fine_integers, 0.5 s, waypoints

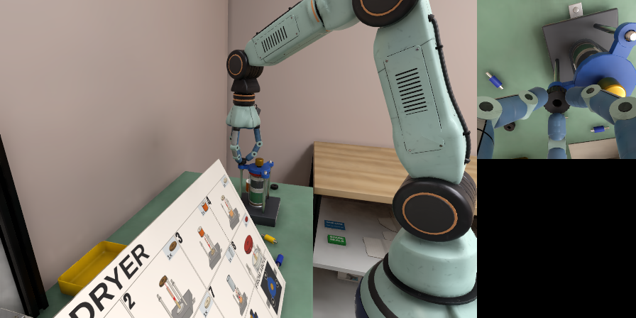R 388 -186 180, 1 0 -100, -74 67 0, 20, tips 0 -18 147, 16 9 146, -16 9 146. Base. Camera 203 543 448, 24 -91 -35, -96 -27 3
38829,-18644,18016,-12780,28643,-28,2040,0,-1793,14668,1600,926,14633,-1550,949,14638,0,0,0

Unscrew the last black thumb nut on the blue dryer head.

38822,-18642,18384,-8068,30322,-26,2628,0,-2042,14668,1749,928,14734,-1821,1115,14695,-14,-18,-1
